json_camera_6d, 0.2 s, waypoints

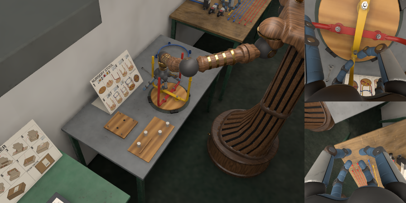R 647 -784 2269, -1 66 75, 13 -75 65, 40, tips 0 -30 179, 30 0 179, 0 30 179, -29 0 178. L 74 -122 2084, -1 66 76, 35 71 -61, 22, tips 0 21 163, 143 0 160, 0 -21 163, -144 0 159. Base. Camera 1579, 1 -66 -75
{"right": {"position": [0.647, -0.784, 2.269], "rotation": [-0.992, -0.101, 0.080, 0.129, -0.745, 0.654], "gripper": 0.040, "thumb": [0.000, -0.030, 0.179], "index": [0.030, 0.000, 0.179], "middle": [0.000, 0.030, 0.179], "ring": [-0.029, 0.000, 0.178]}, "left": {"position": [0.074, -0.122, 2.084], "rotation": [0.937, -0.261, 0.233, 0.350, 0.709, -0.612], "gripper": 0.022, "thumb": [0.000, 0.021, 0.163], "index": [0.143, 0.000, 0.160], "middle": [0.000, -0.021, 0.163], "ring": [-0.144, 0.000, 0.159]}, "base": [0.000, 0.000, 0.000]}

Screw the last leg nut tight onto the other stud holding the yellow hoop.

{"right": {"position": [0.647, -0.784, 2.269], "rotation": [-0.992, -0.101, 0.080, 0.129, -0.745, 0.654], "gripper": 0.040, "thumb": [0.000, -0.030, 0.179], "index": [0.030, 0.000, 0.179], "middle": [0.000, 0.030, 0.178], "ring": [-0.029, 0.000, 0.178]}, "left": {"position": [0.074, -0.122, 2.083], "rotation": [0.937, -0.261, 0.233, 0.350, 0.709, -0.612], "gripper": 0.007, "thumb": [0.000, 0.013, 0.169], "index": [0.147, 0.000, 0.156], "middle": [0.000, -0.012, 0.164], "ring": [-0.147, 0.000, 0.156]}, "base": [0.000, 0.000, 0.000]}
